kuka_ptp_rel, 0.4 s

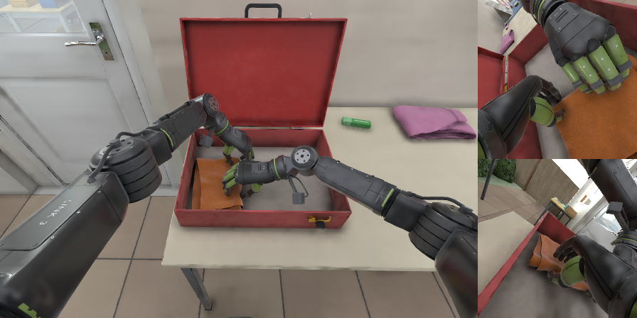R joints 52 29 -71 77 116 -45 -73, 480 8 41, 2 41 -91, 3 91 41, 31, tips 15 24 124, 21 70 125, 4 70 125, -12 70 122, -28 71 109. L joints 73 -3 -81 19 107 -69 -80, 599 7 39, 0 9 -100, 4 100 9, 21, tips 16 -31 124, 21 -67 125, 4 -67 125, -13 -63 122, -28 -65 109. Torso joints 425. Base. Head 0 48. Camera 103 -1 612, 67 0 -74, 0 -100 0

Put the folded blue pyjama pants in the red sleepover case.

R: PTP_REL {A1 0.06, A2 0.10, A3 0.04, A4 0.12, A5 -0.03, A6 -0.06, A7 0.12}
R: GRIP(30.3)
L: PTP_REL {A1 0.00, A2 0.16, A3 -0.03, A4 0.40, A5 -0.05, A6 0.06, A7 0.25}
L: GRIP(29.2)
L: SET_thumb({thumb_x -1.1, thumb_y 5.6, thumb_z 0.9})
L: SET_index({index_x 0.0, index_y -3.7, index_z 0.8})
L: SET_middle({middle_x 0.0, middle_y -3.1, middle_z 0.0})
L: SET_ring({ring_x 0.0, ring_y -6.4, ring_z 0.0})
L: SET_little({little_x 0.0, little_y -8.1, little_z 0.0})
